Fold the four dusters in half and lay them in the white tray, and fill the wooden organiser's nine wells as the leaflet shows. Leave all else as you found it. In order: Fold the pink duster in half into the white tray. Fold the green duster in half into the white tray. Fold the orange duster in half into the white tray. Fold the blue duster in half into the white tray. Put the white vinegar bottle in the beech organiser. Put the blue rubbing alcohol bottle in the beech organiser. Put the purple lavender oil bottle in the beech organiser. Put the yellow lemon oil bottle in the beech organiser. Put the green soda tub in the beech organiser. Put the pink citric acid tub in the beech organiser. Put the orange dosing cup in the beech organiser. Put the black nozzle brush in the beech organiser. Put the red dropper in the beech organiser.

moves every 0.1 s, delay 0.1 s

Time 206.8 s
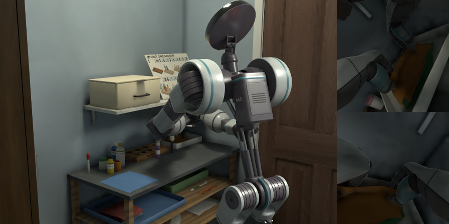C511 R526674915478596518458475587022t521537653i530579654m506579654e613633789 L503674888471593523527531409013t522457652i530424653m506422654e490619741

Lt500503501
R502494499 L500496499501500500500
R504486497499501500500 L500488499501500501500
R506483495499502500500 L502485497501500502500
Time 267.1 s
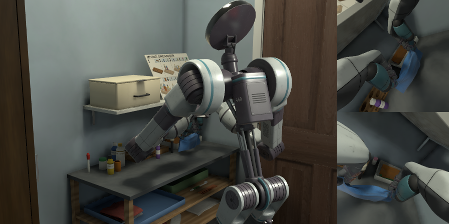C511 R548651851492600506445491583003t520547654i530565656m506576653e644654762 L523650824480597516523520405000t521457653i530438655m506441653e465638706

R506500530502510504500 L507499530503501502500
R506499530503510504500 L506500530503501503500
R507499530503510504500 L507499530502502503500
R508500530502510504500 L507501530502502503500
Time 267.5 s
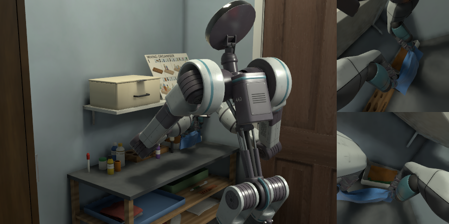C511 R550651864487599510458486590003t520547653i530565656m506576653e640653764 L525650837476595519521524405000t521457653i530438655m506441653e471635715

R506500528502510504500 L506500528503501503500
R503500518502506503500 L504500518
hold
hold
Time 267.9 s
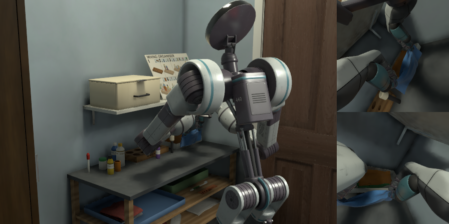C511 R552652874484598513469483593003t520547653i530565656m506576653e637653765 L527650846473594521519527406000t521457653i530438655m506441653e476633722

hold
hold
hold
hold
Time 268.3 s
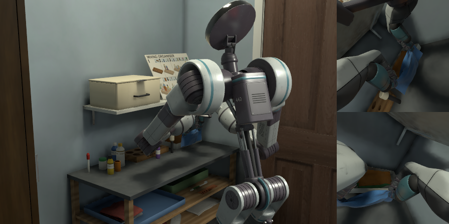C511 R552651873484598513469482593003t520547653i530565656m506576653e637653765 L527650846473594522519527406000t521457653i530438655m506441653e476633721

L499500501
hold
hold
hold
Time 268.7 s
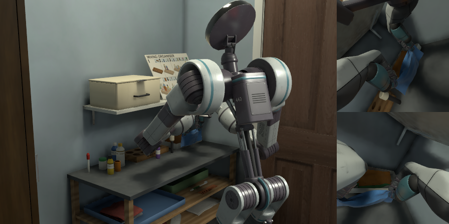C511 R552651873484598514469482593003t520547653i530565656m506576653e637653765 L527650846473594522519527406000t521457653i530438655m506441653e476633721

hold
hold
hold
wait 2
R499500507500501501500 L499500507501500501500
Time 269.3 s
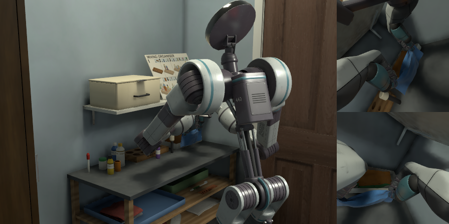C511 R552651873484598514469482593003t520547653i530565656m506576653e637653765 L527650846473594522519527406000t521457653i530438655m506441653e476633721

R498500515501501502500 L498500514502500502500e501494507
R497500519502501503500 L497500518502500503500
R497500518 L497500518503500503500
R497499517502500502500 L498501517503500503500
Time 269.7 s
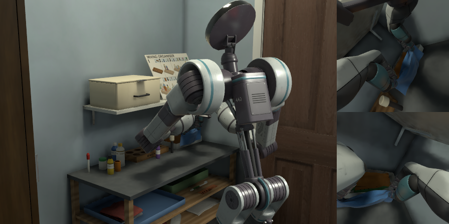C511 R551651879481597515470480593003t520547653i530565656m506576653e635653767 L526649852470592524518530406000t521457653i530438655m506441653e477631724

R497499517503500503500 L497500516503500503500
R496501516503501503500 L496500516503501503500
R494501515503501503500 L494502515503501503500
R492501515503500504500 L492502515503500503500
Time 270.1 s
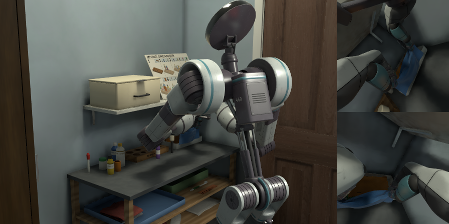C511 R549651886478596518472476593003t520547653i530565656m506576653e633651769 L524650859466590528516535408000t521457653i530438655m506441653e479630727

R492502515503500504500 L492502515502500503500e501494507
R493502515502500503500 L493502516502500503500e501493507
R494502515502500503500 L494502515503500503500e503495506
R493502515503499502500 L493503514503500502500e503496504
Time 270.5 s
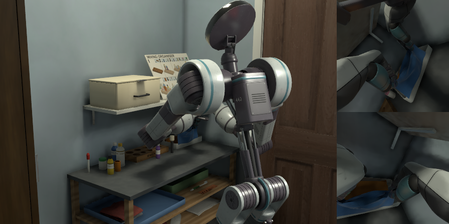C511 R546652893473594521473472592003t520547653i530565656m506576653e629650771 L521651866462588530515538409000t521457653i530438655m506441653e480627730

R492505513 L492505513
R492506512501499500500 L492505513501499501500
R492506512501499501500 L492506512
R492505513501499501500 L492506512
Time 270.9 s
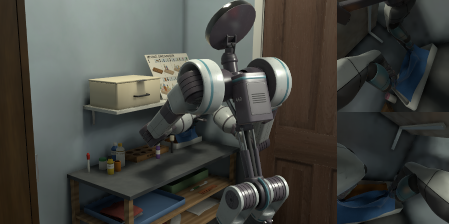C511 R543654899472593523472469591003t520547653i530565656m506576653e627648773 L517652872460586532515540410000t521457653i530438655m506441653e481626732

R492505513501498500500 L492506512501500500500
R490508512501498499500 L491508512501500499500
R490510511501498499500 L490511511500499498500
R489512510500498499500 L490512511499499498500
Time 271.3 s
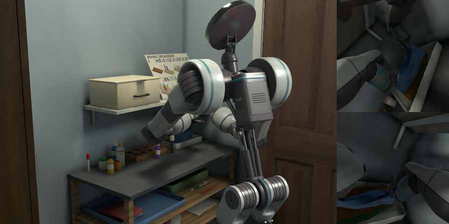C511 R539657904472593523469468590003t520547653i530565656m506576653e623646776 L514655877461586532516541410000t521457653i530438655m506441653e483625733

R490512511500498498500 L489512511499499498500
R490511512500498498500 L489512511e501495505
R490512511500498498500 L489512511499500498500
R489512510500498498500 L490511511499499497500
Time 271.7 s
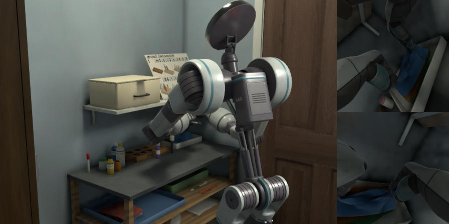C511 R535662909473594522466470589003t520547653i530565656m506576653e619643780 L509661881462588530518539410000t521457653i530438655m506441653e485624735

R489513509499498498500 L490512510499498496500
R490512509499498498500 L490513508499498497500
R490512509499497498500 L489513508499498497500
R490513508499497497500 L490514508498498496500
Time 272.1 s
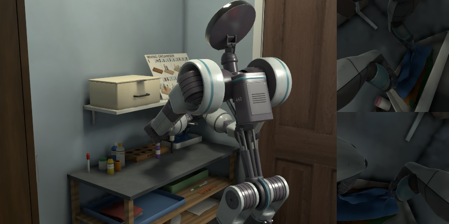C511 R530668912476595520462472588003t520547653i530565656m506576653e614639783 L505666885466590527522536409000t521457653i530438655m506441653e487622738

R491514508499497496500 L491514508498498496500
R494509505 L494509505
R498503502500499499500
hold
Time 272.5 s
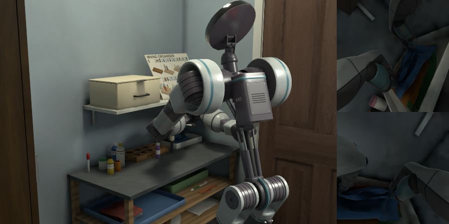C511 R527673915479596517458475587003t520547653i530565656m506576653e610635787 L502671888469592524526533409000t521457653i530438655m506441653e490621740

hold
hold
hold
R499501500
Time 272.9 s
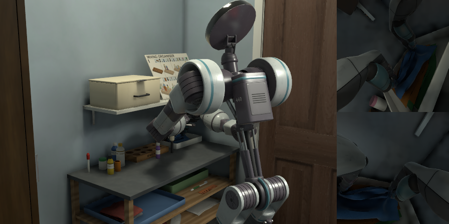C511 R527672915479596518457475587003t520547653i530565656m506576653e610634787 L502671888469592525526533409000t521457653i530438655m506441653e490621740

hold
L500500500
hold
hold
R503493497500501502500 L504493497501501501500
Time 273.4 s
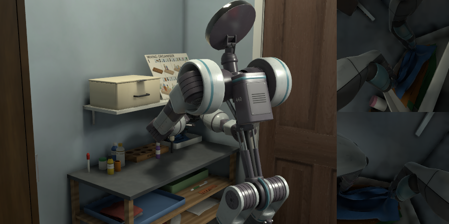C511 R527672915479596518457475587003t520547653i530565656m506576653e610635787 L502671888469592525526533409000t521457653i530438655m506441653e490621740

R506486494501502503500 L507486494502502503500
R509483493502503503500 L508483492502502504500
R509484492501504503500 L508484492502502504500
R509486492501503503500 L509486492502502504500e492500496
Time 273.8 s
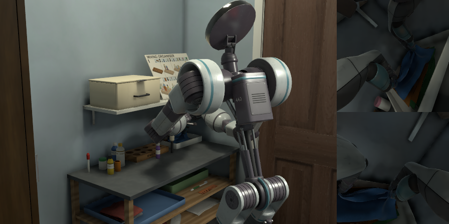C511 R529667913476595520461472588003t520547653i530565656m506576653e613637785 L504665885466590528522536410000t521457653i530438655m506441653e488622738

R509489491500502502500 L509489492501501503500e492500497
R510491491500502502500 L509490491500501502500e494501497
R510491491500502502500 L510490490500501502500
R510489491500502502500 L510488491501501502500
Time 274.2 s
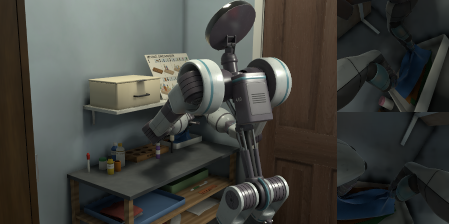C511 R533662909473594521466470589003t520547653i530565656m506576653e617641781 L508660882463588530519539410000t521457653i530438655m506441653e485623736

R510489490500502501500 L510490490501501502500
R510492489500502501500 L509492490500501502500
R509492489500502501500 L509492489500501502500
R509493489500502501500 L509492489500501501500
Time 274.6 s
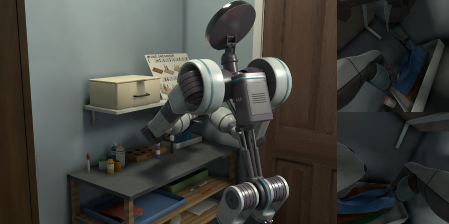C511 R537657905472593523469469590003t520547653i530565656m506576653e621644778 L512656878461586532516540410000t521457653i530438655m506441653e483624734

R509493489 L510493488500501501500
R509493488500501501500 L510492489e495500497
R509494488 L510493488
R509494488499501500500 L508494487499500500500
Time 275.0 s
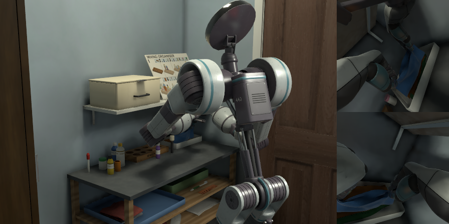C511 R541654900471593524471468590003t520547653i530565656m506576653e625648774 L516653873460586533514541410000t521457653i530438655m506441653e481625732

R509495487498501499500 L508496487499500499500
R508496486498501498500 L508496486498500498500
R508496485498501498500 L508496486498500498500
R508496485498501498500 L508495486498500498500
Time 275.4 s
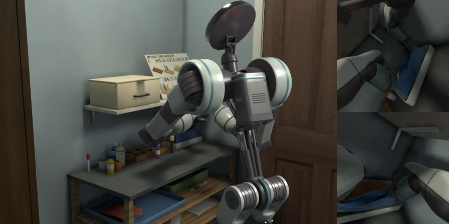C511 R545652894473594522472470591003t520547653i530565656m506576653e628650771 L520651867462587531515539409000t521457653i530438655m506441653e480627730

R508497486498501498500 L508497486498500498500
R509499485497500497500 L509499485497500497500e497502496
R510503483496500496500 L510502483496500496500e497503495
R510504482496500495500 L511503482496500496500e499505494
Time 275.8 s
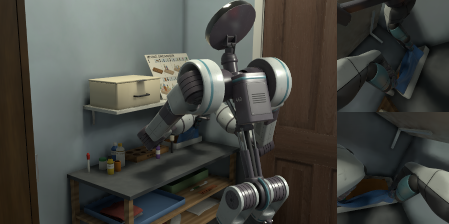C511 R550652887477596519472475593003t520547653i530565656m506576653e633651768 L524650860466590528516535408000t521457653i530438655m506441653e479629728

R510505483496500495500 L510505483496500496500e500507494
R508508489497500497500 L507508489497500496500e501506495
R505513494498500498500 L505512494497500496500
R503509499 L503509498
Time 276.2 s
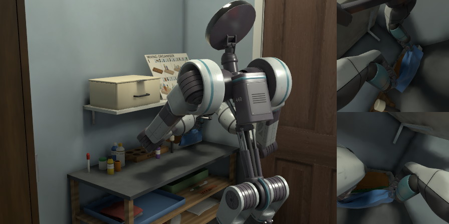C511 R553655881482597515471480594003t520547653i530565656m506576653e635652767 L528653854471593524518530406000t521457653i530438655m506441653e479631726

R501503500499500499500
hold
hold
hold
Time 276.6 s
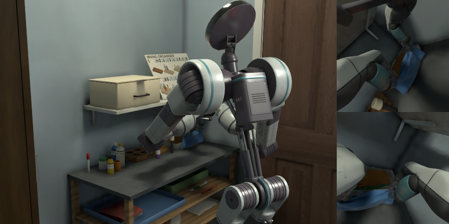C511 R553656881483597514471481594003t520547653i530565656m506576653e636652766 L528654854472593523518529406000t521457653i530438655m506441653e480632725

hold
hold
R500499500
hold
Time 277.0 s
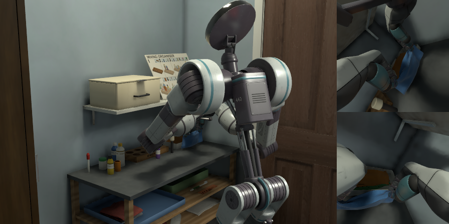C511 R553656881483597514471481594003t520547653i530565656m506576653e636652766 L528654854472593523518529406000t521457653i530438655m506441653e480632725

hold
hold
hold
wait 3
R497502506 L496502506500500501500
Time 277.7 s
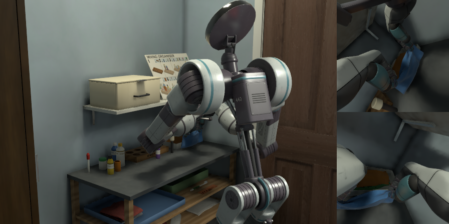C511 R553656881483597514471481594003t520547653i530565656m506576653e636652766 L528654854472593523518529406000t521457653i530438655m506441653e480632725

R493504512501500501500 L492505511501500502500
R491506515 L491506514502500502500
R491507514501500501500 L491507514503500503500
R491504514 L492505513
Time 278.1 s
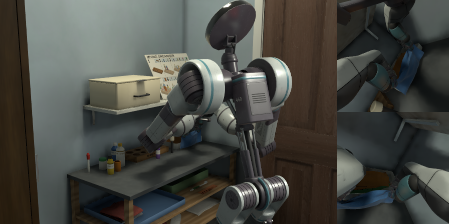C511 R551657885482597515471480594003t520547653i530565656m506576653e633652768 L526656858470592524518530406000t521457653i530438655m506441653e480631726

R492503513501500501500 L493504512502500502500
R493504512501500502500 L493503513502500502500e500495505
R493505512502500502500 L493504513502500502500
R493504513 L492504513502500502500
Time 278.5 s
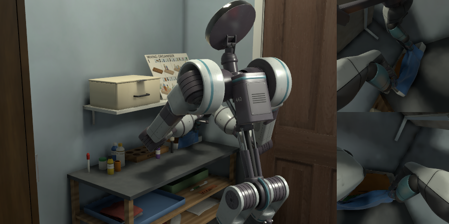C511 R548659891480597516471479593003t520547653i530565656m506576653e629650771 L522658863467590527517534407000t521457653i530438655m506441653e481630728

R492503513501500501500 L493504512
R492504512501499501500 L493505511
R492504511 L492505511
R493505510501499500500 L492505511501499500500
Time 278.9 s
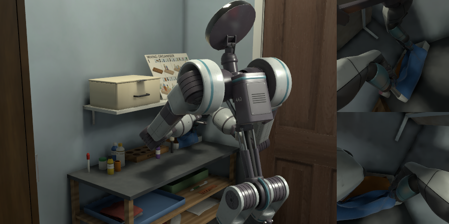C511 R544661896479596517471477593003t520547653i530565656m506576653e626648773 L519660869465589528516535408000t521457653i530438655m506441653e482629730

R492505510 L492505511
R492505511501499501500 L492505510500499499500
R492504511501499501500 L492504511e501494505
R493505511501499500500 L492504511e501493506
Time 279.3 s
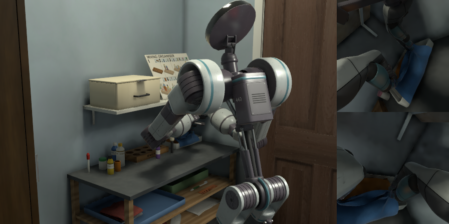C511 R541663901478596518470476592003t520547653i530565656m506576653e623646776 L516662873465590528518535408000t521457653i530438655m506441653e484628731

R492505511501499500500 L492505511500500499500
R491505511501498500500 L491506511
R490506510501497500500 L490507511500499499500
R490507510501497500500 L489507511500498498500
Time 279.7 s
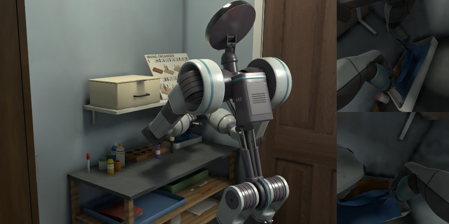C511 R537665905478596518468475591003t520547653i530565656m506576653e619644779 L512664878466590528518535408000t521457653i530438655m506441653e485625734

R489506511501497500500 L489507510
R489507510501497499500 L490506510500499499500
R489506510501497499500 L490506510499499498500
R490507510501497499500 L489506511499498498500
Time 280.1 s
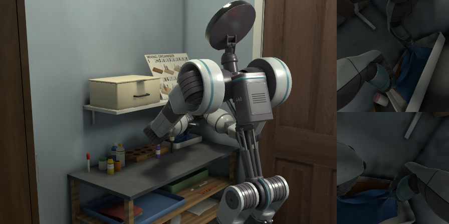C511 R533668910478596518464474590003t520547653i530565656m506576653e616640782 L508667882468591526521534408000t521457653i530438655m506441653e487624736

R490507510501497499500 L488507510500498498500
R490508510500497499500 L490509510500498498500
R490508509500497499500 L491508509499498498500
R493504506 L494504505
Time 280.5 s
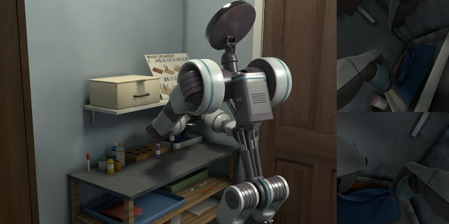C511 R529672914478596518459475588003t520547653i530565656m506576653e611636786 L503670887470592524525532409000t521457653i530438655m506441653e490622739

hold
L500500499501500500500
hold
hold
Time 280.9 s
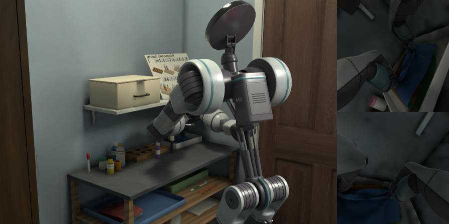C511 R527673915479596518458475587003t520547653i530565656m506576653e609634787 L502671888471593524526532409000t521457653i530438655m506441653e491621740

hold
hold
R500501500t502509497i499492497 L500501500t501492498i500505498m500499500
R500501500t502501499i500501499m500502501 L500502500t500497499i500495501m500491501
